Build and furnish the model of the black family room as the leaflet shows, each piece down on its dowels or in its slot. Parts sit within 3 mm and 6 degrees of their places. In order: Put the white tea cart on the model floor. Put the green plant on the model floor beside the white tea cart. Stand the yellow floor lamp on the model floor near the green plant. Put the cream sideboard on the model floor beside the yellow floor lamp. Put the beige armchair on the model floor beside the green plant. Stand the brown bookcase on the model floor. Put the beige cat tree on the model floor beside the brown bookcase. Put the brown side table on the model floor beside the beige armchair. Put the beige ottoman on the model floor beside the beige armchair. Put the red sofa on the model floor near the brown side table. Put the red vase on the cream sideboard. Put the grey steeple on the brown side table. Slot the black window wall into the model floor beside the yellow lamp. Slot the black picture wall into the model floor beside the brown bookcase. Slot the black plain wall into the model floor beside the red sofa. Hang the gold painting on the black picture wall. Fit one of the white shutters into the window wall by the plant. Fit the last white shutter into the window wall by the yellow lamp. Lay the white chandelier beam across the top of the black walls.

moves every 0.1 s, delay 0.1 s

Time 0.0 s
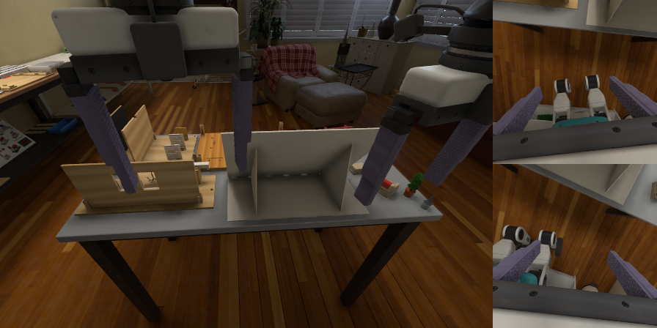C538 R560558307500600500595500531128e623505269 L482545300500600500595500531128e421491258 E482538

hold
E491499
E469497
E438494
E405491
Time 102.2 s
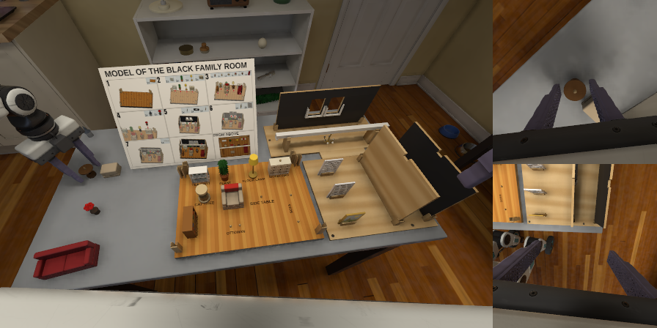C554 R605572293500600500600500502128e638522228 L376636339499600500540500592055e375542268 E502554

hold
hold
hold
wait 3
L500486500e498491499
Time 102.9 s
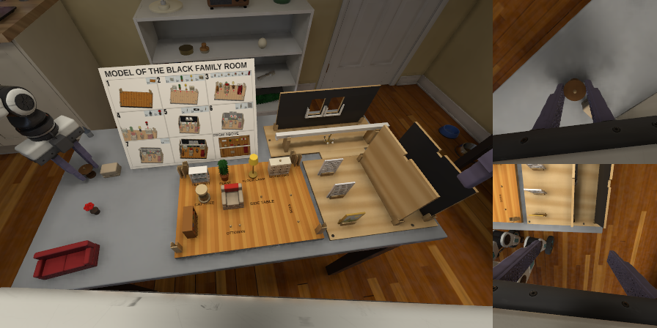C554 R605572293500600500600500502128e638522228 L376637338500600500540500592039e375542268 E502554

L501472500
L505466499
L510468498499501500500
L519471497499502500500
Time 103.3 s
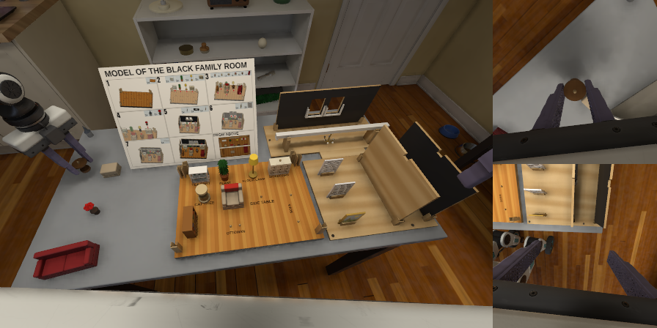C554 R605572293500600500600500502128e638522228 L377627338500600500540500592039e374537266 E502554

L531475495500503500500
L543481493500504500500
L552487492499505500500
L559489491499506499500e507493510
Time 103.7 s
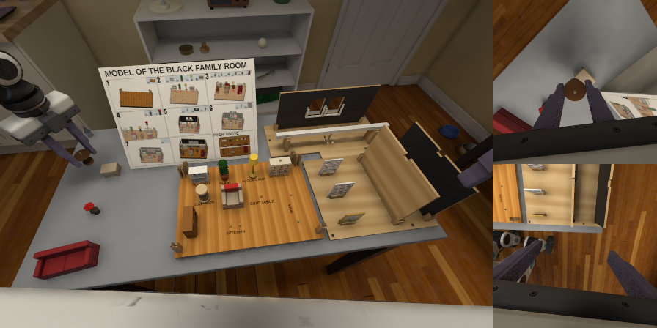C554 R605572293500600500600500502128e638522228 L390616336499600501544500590039e372534264 E502554

L561489490500507499500e508492513
L562490490500507499500e511495517
L562490490499507499500e514496520
L562490490499508499500e519496525
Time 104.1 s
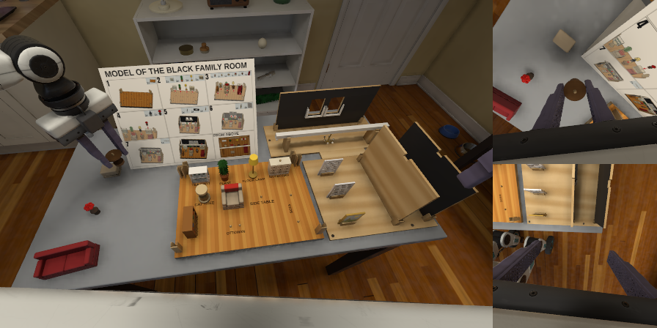C554 R605572293500600500600500502128e638522228 L416611332499600501553500585039e376532270 E502554

L561489490500508500500e522493526
L561489490500508500500
L562490490499508499500
L562490490499508499500
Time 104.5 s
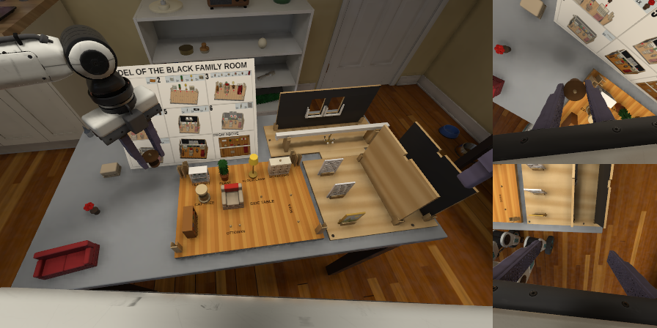C554 R605572293500600500600500502128e638522228 L443606328499600500562500578039e386529282 E502554

L561490490500507499500e537494527
L561489490500507499500e540491525
L562489490500507499500e546492524
L562489490500507500500e549494521
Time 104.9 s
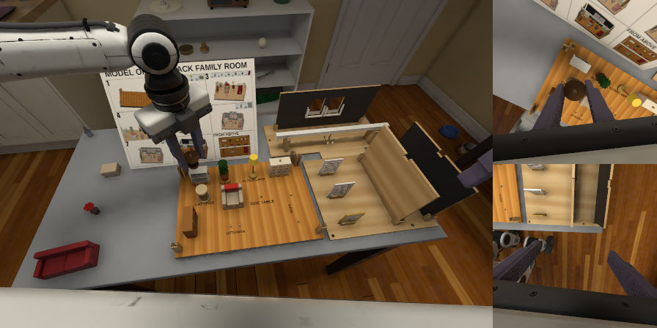C554 R605572293500600500600500502128e638522228 L474601323499600500572501570039e408526297 E502554

L562490490500507499500e550495517
L561494491501506499500
L557502491501505499500
L542519493500504499500
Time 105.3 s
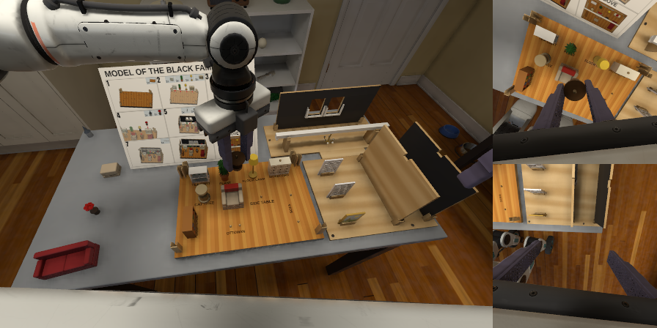C554 R605572293500600500600500502128e638522228 L501598319499600500578501562039e432525304 E502554

L526533496500503499500
L511538499
L502537500e505517501
L500535501e502514501
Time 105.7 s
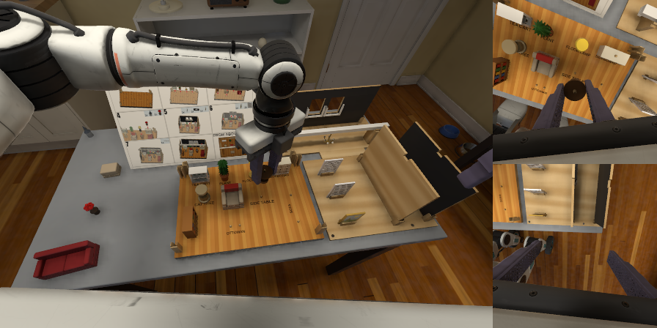C554 R605572293500600500600500502128e638522228 L511609318499600500580501559039e439531305 E502554

L500534500
L499531500
L499526500
L500515500
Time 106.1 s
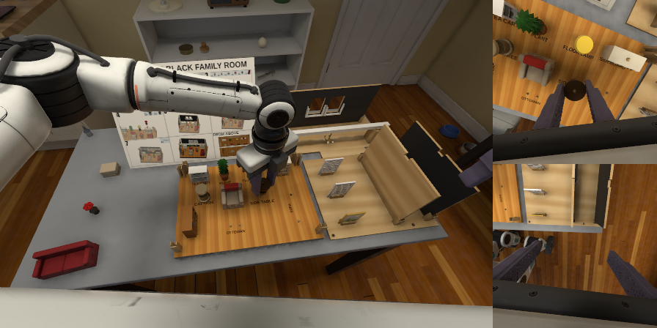C554 R605571293500600500600500502128e638522228 L511625318500600500580500560039e440539304 E502554

hold
L500501500
hold
hold
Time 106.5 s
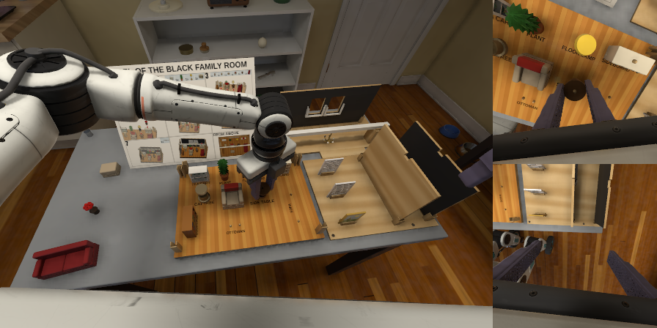C554 R605571293500600500600500502128e638522228 L511628318500600500580500560039e440540304 E502554

L500501499
L500504499501500499500
L500505499
L500505500
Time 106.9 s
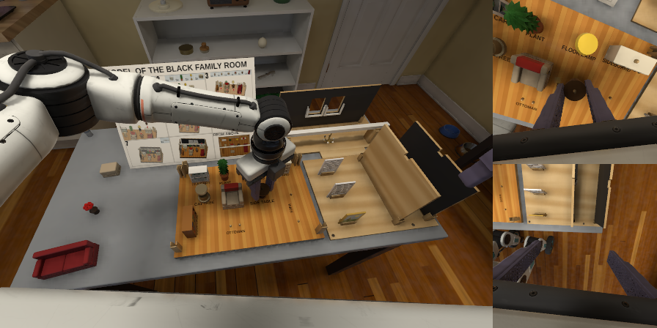C554 R605571293500600500600500502128e638522228 L511629317501600501580499560039e440541304 E502554

L500505500
L500505500
L500503500
hold
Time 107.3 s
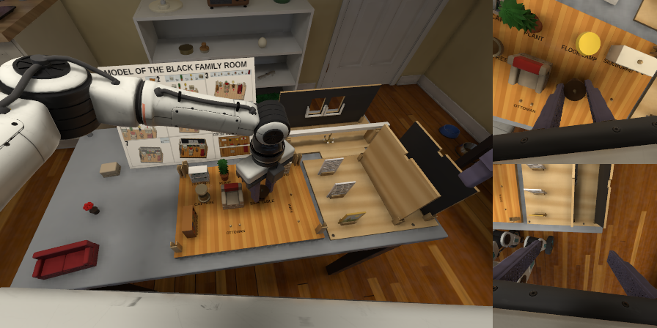C554 R605571293500600500600500502128e638522228 L511631317501600501580499560039e440542304 E502554

hold
L500501500500500500510
L500501500500500500509
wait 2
L500500500
hold
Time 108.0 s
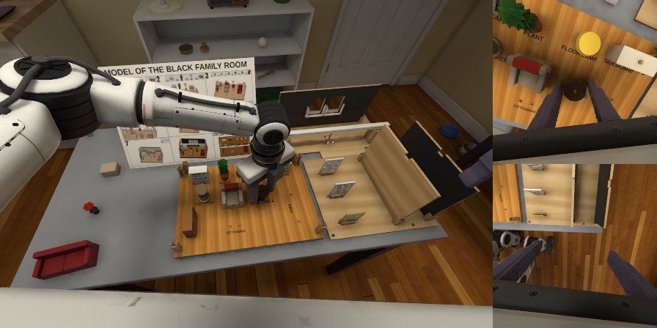C554 R605571293500600500600500502128e638522228 L511631317501600501580499560048e440542304 E502554

L500492500
L500480500
L499471500
L496469500e495479501
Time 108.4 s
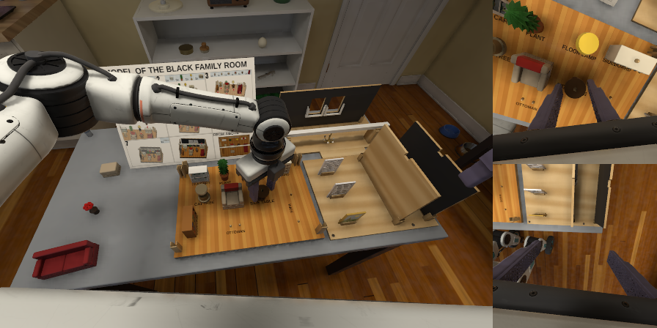C554 R605571293500600500600500502128e638522228 L511627317501600501580499559048e439540304 E502554

L488472501499501500500e487481501
L477478501499502501500
L465486501500503501514
L456493501500504500500
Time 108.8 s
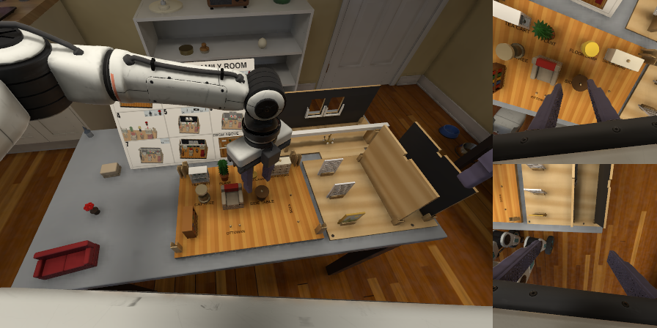C554 R605572293500600500600500502128e638522228 L504615318500600501582499558048e429532304 E502554

L448498501499504500500
L443499501499505500500e450495484
L440500502500506501500
L439501503500506501500
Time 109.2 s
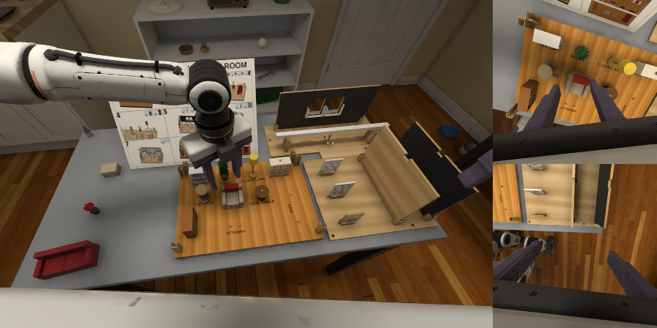C554 R605572293500600500600500502128e638522228 L484613318501600501585499553062e412531299 E502554

L439502505499507501500
L440503508499507501500e459499471
L441504510500507501500e465500471
L441505513500507501500e468501470
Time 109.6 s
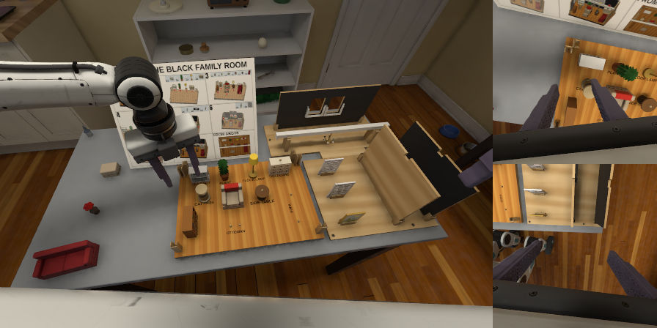C554 R605571293500600500600500502128e638522228 L457614320501600500590499544062e391531287 E502554

L441507515499507501500e474504473
L442507518500507501500e481502477
L443508520500507501500
L444508522500506501500
